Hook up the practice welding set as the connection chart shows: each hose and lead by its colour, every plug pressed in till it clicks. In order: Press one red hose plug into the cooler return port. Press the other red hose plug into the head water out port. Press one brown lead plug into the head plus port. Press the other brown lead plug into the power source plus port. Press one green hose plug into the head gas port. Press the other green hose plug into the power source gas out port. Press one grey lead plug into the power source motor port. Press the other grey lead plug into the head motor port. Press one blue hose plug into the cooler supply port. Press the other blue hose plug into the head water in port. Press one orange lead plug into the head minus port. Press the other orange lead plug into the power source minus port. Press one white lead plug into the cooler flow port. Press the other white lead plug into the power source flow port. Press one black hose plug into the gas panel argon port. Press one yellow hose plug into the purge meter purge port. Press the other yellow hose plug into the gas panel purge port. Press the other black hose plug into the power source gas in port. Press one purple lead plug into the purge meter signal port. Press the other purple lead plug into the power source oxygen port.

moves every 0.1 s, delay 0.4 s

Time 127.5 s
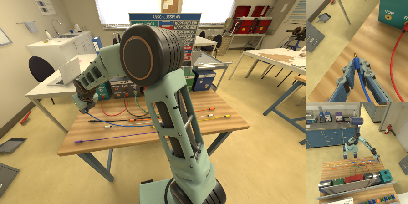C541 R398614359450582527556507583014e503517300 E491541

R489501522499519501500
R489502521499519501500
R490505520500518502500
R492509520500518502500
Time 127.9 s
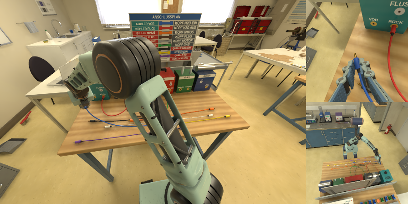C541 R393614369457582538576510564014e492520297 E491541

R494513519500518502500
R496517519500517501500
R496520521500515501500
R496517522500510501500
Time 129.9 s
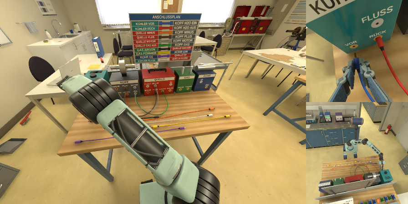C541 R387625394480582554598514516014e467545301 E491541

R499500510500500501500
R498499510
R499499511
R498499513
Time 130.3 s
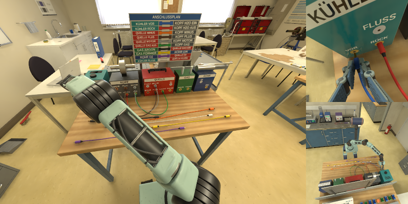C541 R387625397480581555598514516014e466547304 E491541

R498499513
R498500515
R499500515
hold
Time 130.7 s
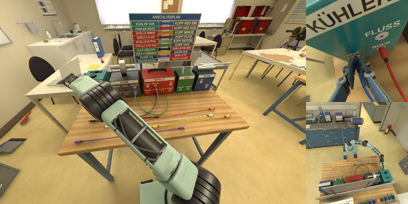C541 R386625401480582554598514516014e466550307 E491541

R500499508
R500499506
R501499502
R501499499
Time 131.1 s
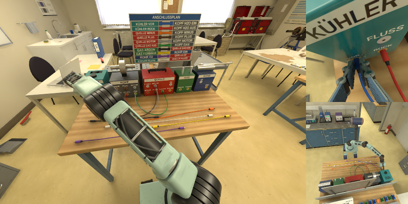C541 R386625403480583553598514516014e466554310 E491541

R501499498
hold
hold
hold
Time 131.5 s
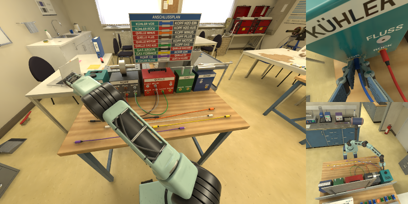C541 R386625403479582554598515516014e466552309 E491541

hold
R501499498500501499511
hold
R501499498500500500500
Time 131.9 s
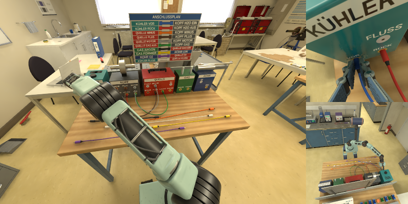C541 R386625402479581555598515516014e466551307 E491541

hold
R500500499
R501494495
R504485490
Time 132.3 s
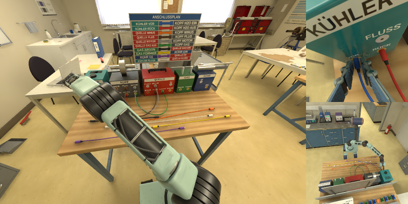C541 R386625402480581555598514515025e466551307 E491541

R510475483500502500500
R516470479500505499500
R521469479500511499500
R525472481499516498500
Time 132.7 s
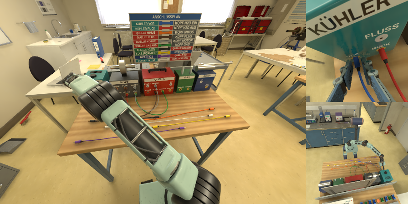C541 R387623401479581555598514516025e467550306 E491541

R528478483499518498500
R531484485499518498500
R533489485499519498500
R534493485499519498500
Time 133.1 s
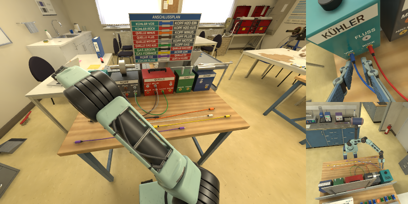C541 R394611392486581557599514505025e470538298 E491541

R534497484499519498500
R535499485499519498500
R535501485499519497500
R535502484499519497500
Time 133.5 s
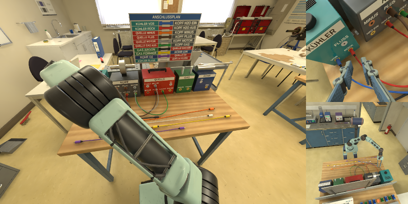C541 R407604386503582558597512478025e472532290 E491541

R534502484499519498500
R535502484499518499500
R534503484498518498500
R534503484498519498500
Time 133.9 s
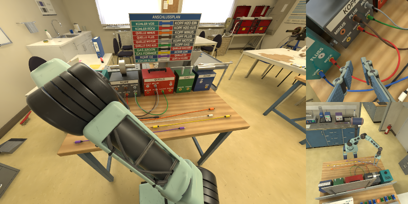C541 R423603379521582554587509452025e473529284 E491541

R534504484498519498500
R534503484499518499500
R534502484499518499500
R534502484498518499500
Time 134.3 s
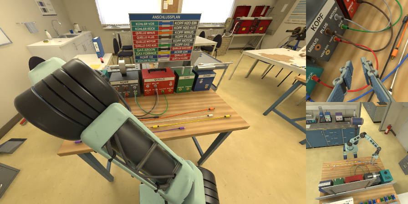C541 R438604372535582545572507431025e474527281 E491541

R534503484498519499500
R534503484498519499500
R534502483498518499500
R534501483498518499500
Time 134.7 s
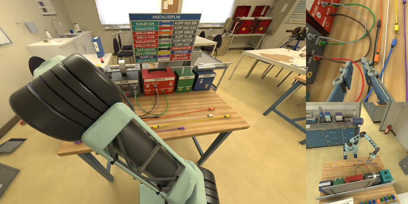C541 R453605366547582533550505414025e477525280 E491541

R534501484498519499500
R533503484498518500500
R532510485498515500500
R528517486498512500500
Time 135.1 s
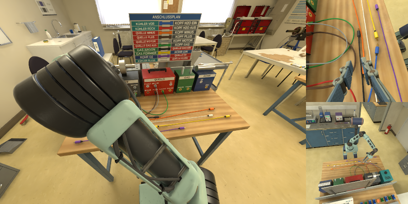C541 R468606359554582517525503403025e480522280 E491541

R517520492499507500500
R507517497
R501510499
hold
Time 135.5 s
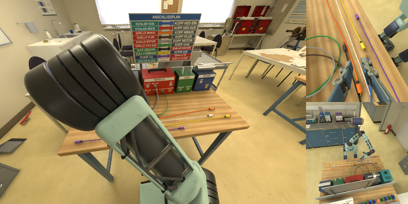C541 R480608353557582502503501400025e484520281 E491541

hold
hold
R499506497500502499500
R499513494500503499500
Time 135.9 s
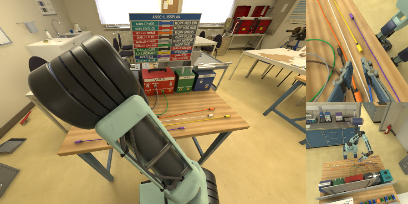C541 R485615351557582498497500400025e483520281 E491541

R498520492500505499500
R498523490500507500500
R498524492499505500500
R499521496
R500516499
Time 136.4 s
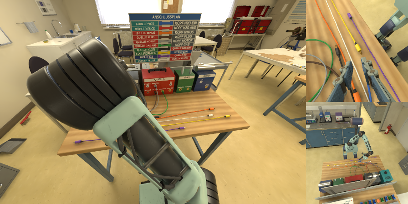C541 R485617350557582497495500400025e482521282 E491541

R500512500
R500510500
R500508500
R500504500
